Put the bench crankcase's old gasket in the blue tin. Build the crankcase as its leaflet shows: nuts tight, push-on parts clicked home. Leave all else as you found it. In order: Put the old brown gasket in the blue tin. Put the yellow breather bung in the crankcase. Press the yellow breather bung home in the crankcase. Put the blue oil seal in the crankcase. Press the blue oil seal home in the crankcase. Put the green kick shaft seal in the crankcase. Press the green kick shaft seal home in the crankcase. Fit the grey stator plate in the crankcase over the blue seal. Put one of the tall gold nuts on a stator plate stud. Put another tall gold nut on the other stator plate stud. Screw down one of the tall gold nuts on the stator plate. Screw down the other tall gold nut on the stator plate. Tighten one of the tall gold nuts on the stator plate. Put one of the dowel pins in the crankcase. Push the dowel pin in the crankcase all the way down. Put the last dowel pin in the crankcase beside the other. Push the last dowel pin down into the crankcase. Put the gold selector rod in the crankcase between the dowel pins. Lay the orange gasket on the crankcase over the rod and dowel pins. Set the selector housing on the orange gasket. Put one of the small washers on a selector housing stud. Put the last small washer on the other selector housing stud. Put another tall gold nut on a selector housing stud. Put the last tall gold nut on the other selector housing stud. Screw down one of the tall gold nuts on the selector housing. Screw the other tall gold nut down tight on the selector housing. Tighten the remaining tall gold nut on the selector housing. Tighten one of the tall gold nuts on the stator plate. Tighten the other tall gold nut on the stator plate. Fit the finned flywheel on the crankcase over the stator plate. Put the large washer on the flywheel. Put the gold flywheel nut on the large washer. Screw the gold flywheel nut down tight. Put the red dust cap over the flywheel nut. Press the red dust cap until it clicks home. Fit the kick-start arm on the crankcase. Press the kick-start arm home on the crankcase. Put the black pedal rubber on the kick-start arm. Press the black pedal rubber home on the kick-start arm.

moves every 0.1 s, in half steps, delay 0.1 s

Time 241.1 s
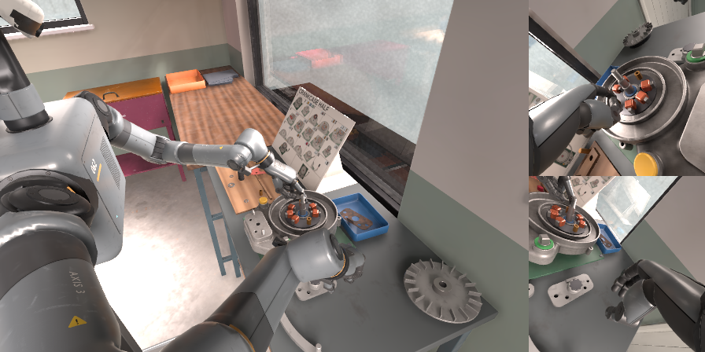C535 R531645346500600498570501572029t517524624i526570625m506570625r487540566e472559258 L505654428499600500401499516000t535423595i530386619m506460564r487462559e398619464

L459502530
L496502543i500504501
L530500538i500503501
L540502501i500501500
L532500471i500499500
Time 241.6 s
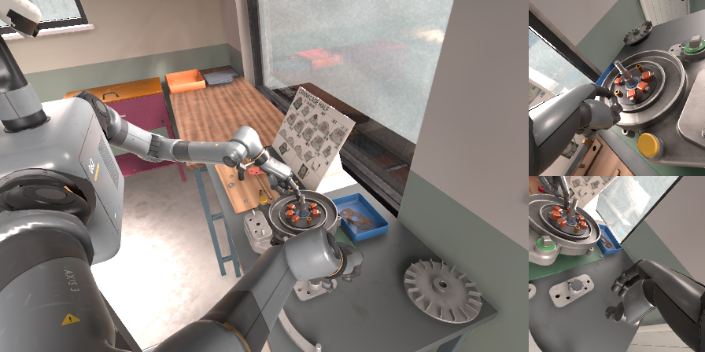C535 R531644347500600498570501572029t517524624i526570625m506570625r487540566e472559259 L506654434499600500401499516000t535423595i529391621m506460564r487462559e398618465

L498498462i500499500
L466498467
L454500498
L459502530e463488523
L494502544i499506502
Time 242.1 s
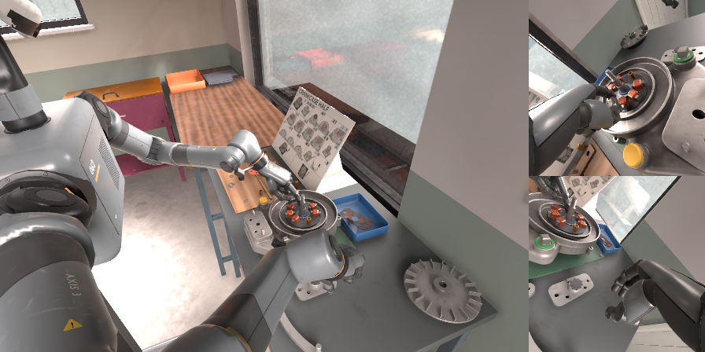C535 R531644346500600499570501572029t517524624i526570625m506570625r487540566e472559258 L501654430499600500401499517000t535423595i530389620m506460564r487462559e394618466

L529500536
L542502500i500501500
L533500470i500499500
L499498461
L468498463i500498500
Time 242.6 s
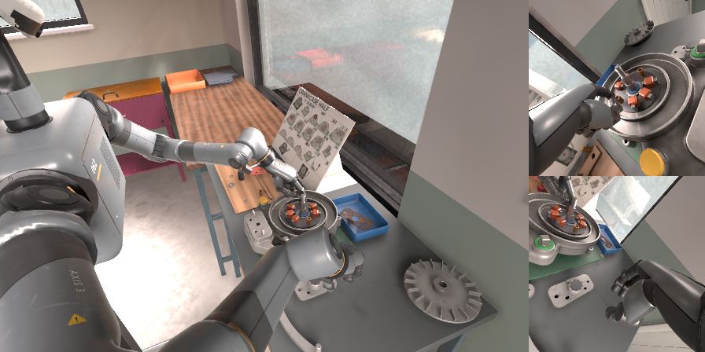C535 R531645347500600498570501572029t517524624i526570625m506570625r487540566e472559259 L508654430499600500401499516000t535423595i530388620m506460564r487462559e400618464

L467500480
L483500496
Li500503501
Li500501500
hold
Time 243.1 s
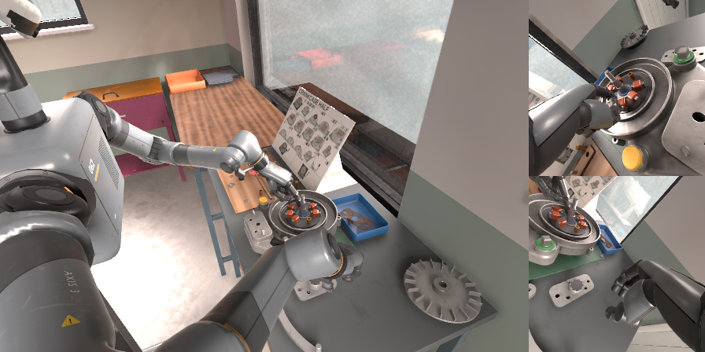C535 R531644347500600498570501572029t517524624i526570625m506570625r487540566e472559258 L504654427499600500401499516000t535423595i529391621m506460564r487462559e397619464

hold
hold
L483500518
L475500536
L498500539
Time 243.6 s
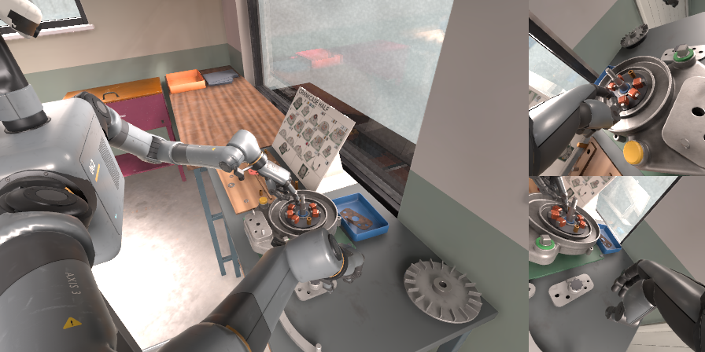C535 R531644346500600499570501572029t517524624i526570625m506570625r487540566e472559258 L501654431499600500401499517000t535423595i529390621m506460564r487462559e393618466

L529500529
L541500498
L533500470
L500500462
L470498462
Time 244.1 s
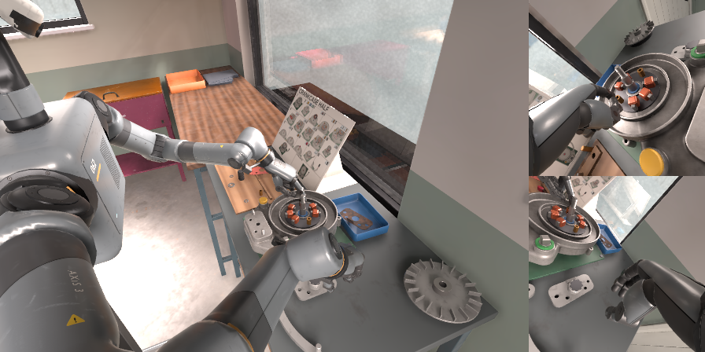C535 R531645347500600498570501572029t517524624i526570625m506570625r487540566e472559259 L507654430499600500401499516000t535423595i530387619m506460564r487462559e399618464

L469500477
hold
L497500502i500503501
Li500501500
hold
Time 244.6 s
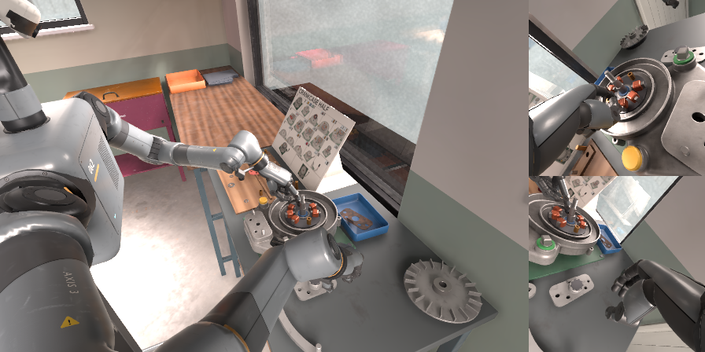C535 R531644347500600498570501572029t517524624i526570625m506570625r487540566e472559258 L503654427499600500401499516000t535423595i529391621m506460564r487462559e397619464

Li500499500
L498494497
L497486495
L499478498
L502472508
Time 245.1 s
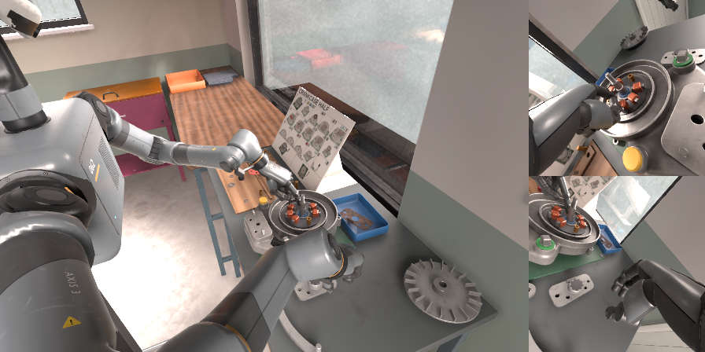C535 R531644347500600498570501572029t517524624i526570625m506570625r487540566e472559258 L503651427499600500401499516000t535423595i530390621m506460564r487462559e397619465

L504478521
L505488535
L505498535
L505500527
L503500520
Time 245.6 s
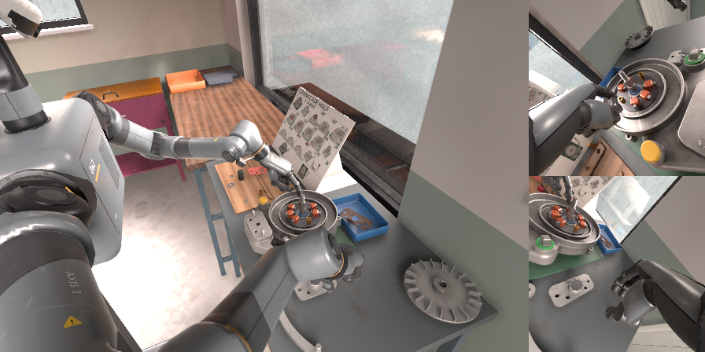C535 R531644347500600498570501572029t517524624i526570625m506570625r487540566e472559258 L505649434499600500401499516000t535423595i530390621m506460564r487462559e397616467

L502500511
L501500506
hold
L498500501
hold
hold
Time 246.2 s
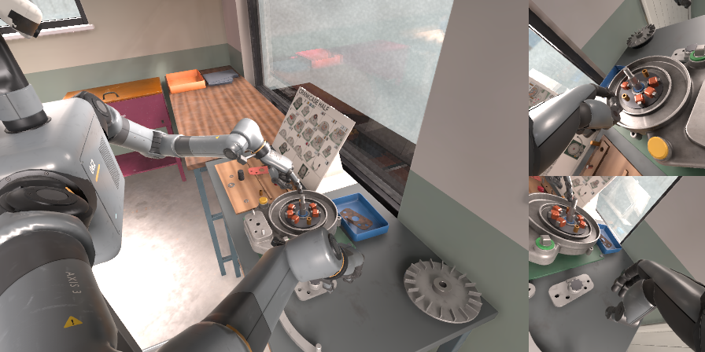C535 R531644347500600498570501572029t517524624i526570625m506570625r487540566e472559258 L505649436499600500401499516000t535423595i530390621m506460564r487462559e397616468

Lt500502502
Lt499516516i500501501m500499502r500500501
Lt494543529i500503502m500499505r500499503
Lt489569528i500504503m500497509r500499504
Lt486569515i500504502m500498507r500499504
Lt486553500m500498505r500498504
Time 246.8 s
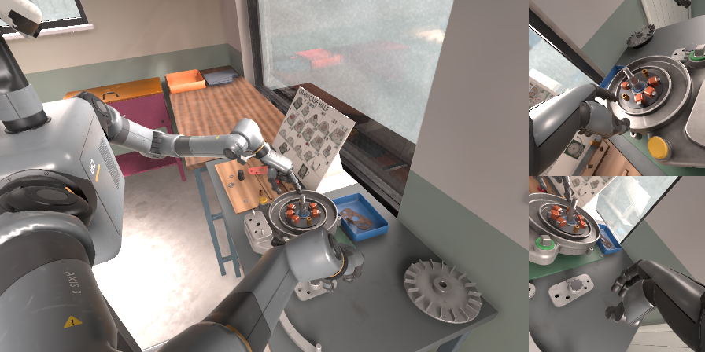C535 R531644347500600498570501572029t517524624i526570625m506570625r487540566e472559258 L505649436499600500401499516041t526483627i529393623m506458572r487462563e397616468

Lt491530495m500499503r500498504
Lt495514496m500499502
hold
hold
hold
hold
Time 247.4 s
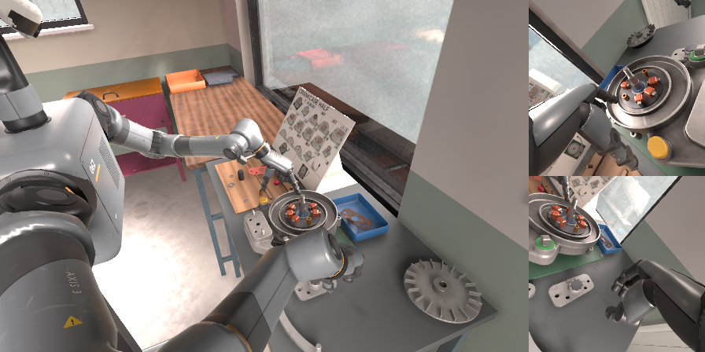C535 R531644347500600498570501572029t517524624i526570625m506570625r487540566e472559258 L505649436499600500401499516070t517513622i529396624m506456575r487460567e397616468

R498498513500498500500t500504500i500497500m500497500 L499500514500496500500t500491502i500503501
R496494528498496501500t500505499i500498499m500497499 L497500530500492500500t500485502i499509501
R493490546496494500500t501517496i499492498m500492497r500500498 L495500550500486500500t500483498i499512501
R491488562496494500500t500501500i500499500m500499500r500500501 L493500565500480500500t500487494i499511499
R489484577496492500500t501511497i500494499m500494498r500500499 L492500582500474500500t500489488i499509494
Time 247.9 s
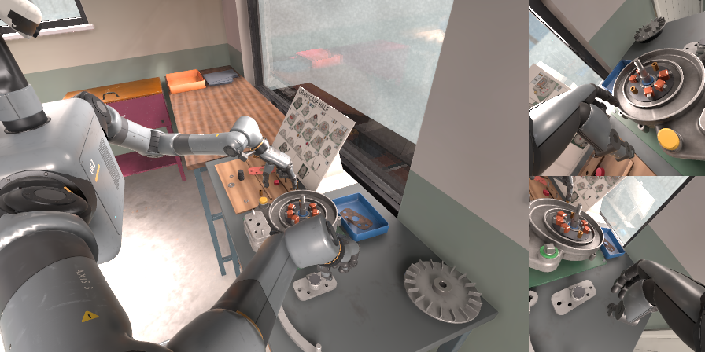C535 R529643356500600496567503574013t518535622i525564623m506564623r487540566e477561263 L504648446499600500400499506046t517495621i528408625m506456575r487460567e394615469

R487482590496490500500t499494502i500502501m500501501r500500501 L490500595500470500500t500488486i499510488
R487480597494488501500t500502500i500499500m500498500e550514563 L492500601500468500500t500489490i499512485
R486480603494488501500t499493502i500502501m500503502e553508575 L490500607500468500500t500489495i499510489
R486478603494488501500m500502501 L490498607500468500500t500491498i499510494
R485478601494486501500 L489500605500468500500t500489499i499510498
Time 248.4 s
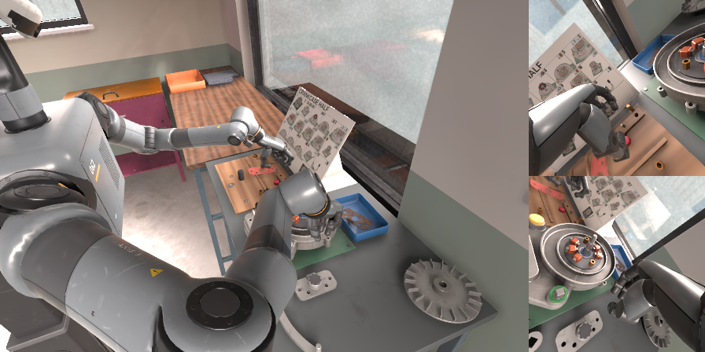C535 R525637382499600490558508581018t517531623i525565624m506565624r487540566e491565281 L501649474499600499403499476021t517479608i527425609m506456575r487460567e388613472

R485480601496486500500 L491500600500468500500i499512500
R486480600496488500500 L491500592500470500500t500499499i500503499m500500499r500500499
R487480597494490501500 L493500580501474502500t500506500i500501500m500499500r500501500
R486484596494488501500e517496593 L495502564501480502500t500503500i500502500m500500501r500501500
R485492591496488500500e511496590 L497508542502488499500t500499501m500500501r500500501
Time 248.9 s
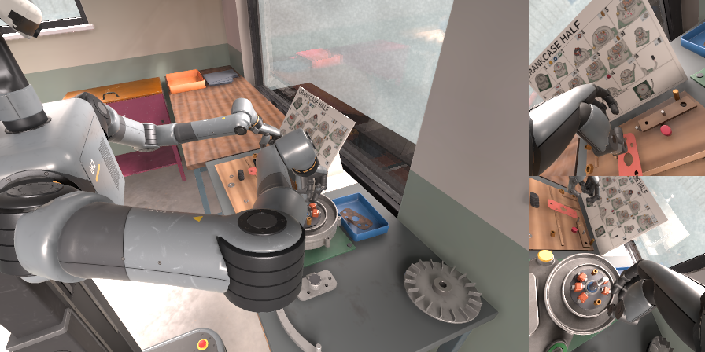C535 R521632409499599484547514587020t517529623i525565625m506565625r487540566e498566307 L499649498498600499412498452015t517476607i526434609m506456575r487460567e389611473

R487504586497490499500e504502587 L498516520502494499500r500499500e498498501
R487524571497492499500 L497518507t500496500
R491540555497492499500 L499510503t500495498i499506498m500500499r500500499
R496552528 Lt501487495i499512494m500500497r500500497
R501554509 L501500497t500499500i500501500m500500499r500501500
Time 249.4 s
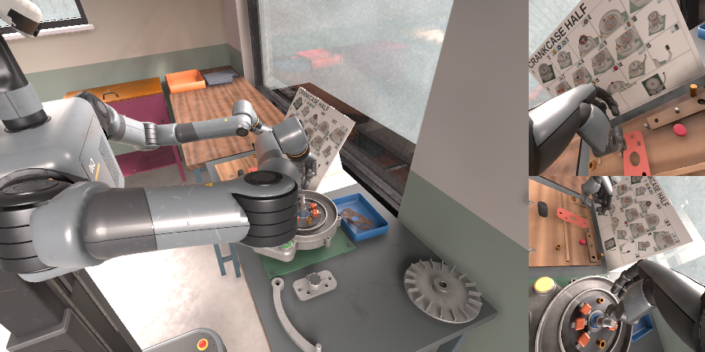C535 R518640427500598481541518590020t517529623i525565625m506565625r487540566e497570325 L499652501499600499414499449003t518469606i525442607m506456574r487460566e389611473

R502544499 Li501495502m500500501r500500501
R501530497
R501518497 Lm500500501
R499512498
hold
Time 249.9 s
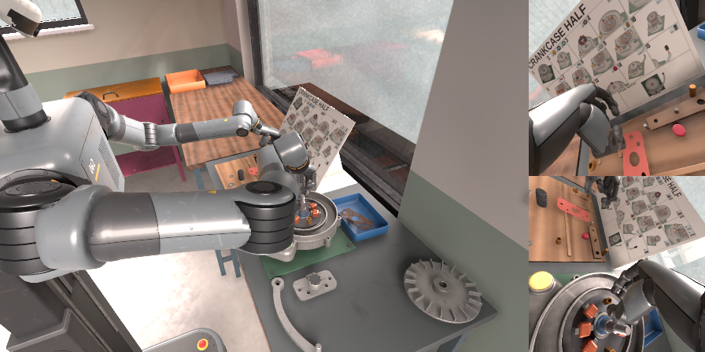C535 R519648426500598481541517590020t517529623i525565625m506565625r487540566e497575326 L499652501499600499414499449007t517471607i525437609m506456575r487460567e389611473

L500500500
hold
hold
Re499512498
R498500501e493538493
Re486562492
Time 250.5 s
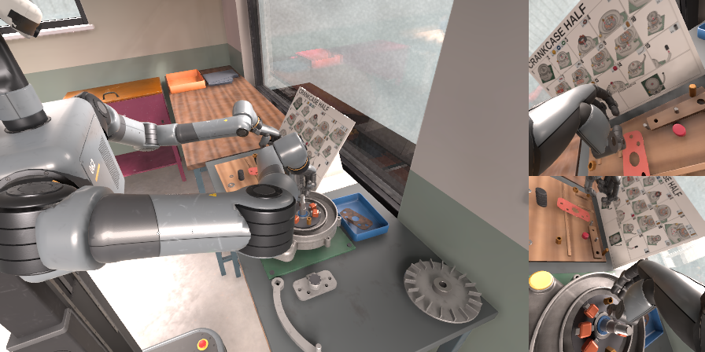C535 R519648427500598481541517590020t517529623i525565625m506565625r487540566e496578325 L499652501499600499414499449007t517471607i525437609m506456575r487460567e389611473

Re481570495
R501502497e476570496
Re472570503
Re467566508
Re473550510
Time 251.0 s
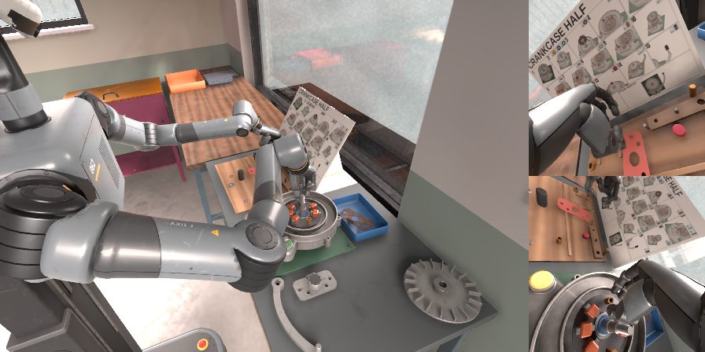C535 R519648427500598482541517590020t517529623i525565625m506565625r487540566e489597325 L499652501499600499414499449007t517471607i525437609m506456575r487460567e389611473

R499502498
hold
hold
hold
R500506500
R501514502
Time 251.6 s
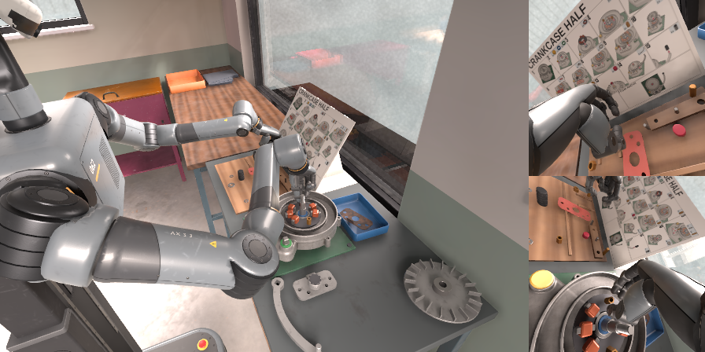C535 R519648426501598482541516590020t517529623i525565625m506565625r487540566e487600326 L499652501499600499414499449007t517471607i525437609m506456575r487460567e389611473

R500520500
R499520498
R499516498
R499510498
hold
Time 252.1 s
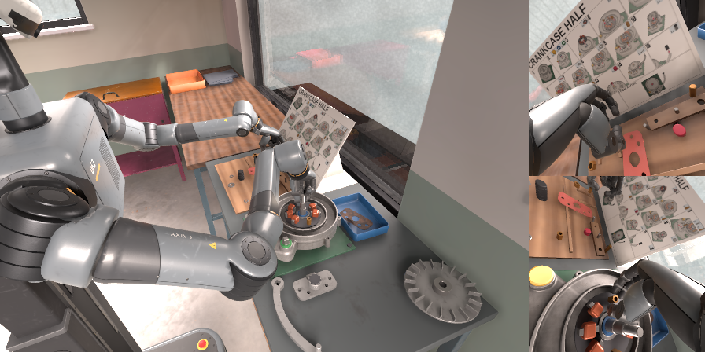C535 R519653426501598482541517590020t517529623i525565625m506565625r487540566e486602326 L499652501499600499414499449007t517471607i525437609m506456575r487460567e389611473

R500502500
hold
hold
Rt500503500i500498500m500497500
Rt500505500i500495500m500495500
Rm500495500
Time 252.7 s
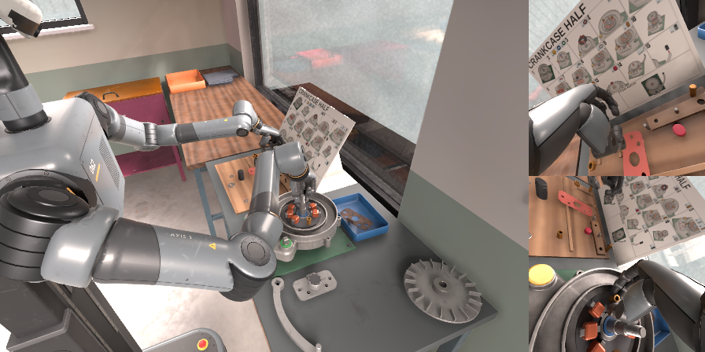C535 R519653426501598482541517590016t517531623i525564625m506563625r487540566e486602326 L499652501499600499414499449007t517471607i525437609m506456575r487460567e389611473

Rt500504500i500495500m500495500
Rt500504500i500495500m500495500
Rt500504500i500500499m500495500
Rt500502500i500501500m500495500
Rt500499500m500494500
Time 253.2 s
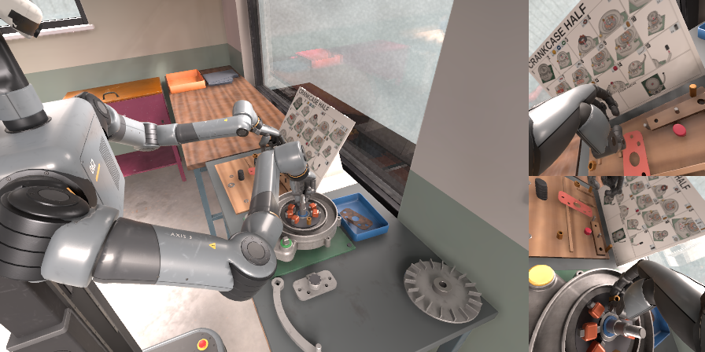C535 R519653426501598482541516590007t517535624i525561625m506557625r487540566e486602326 L499652501499600499414499449007t517471607i525437609m506456575r487460567e389611473

Rt501507498i500496499m500497498
Rt502521492i499488496m500492495r500500498
Rt503528488i499484494m500489493r500500497
Rt503526489i499486495
Ri499486495r500500497
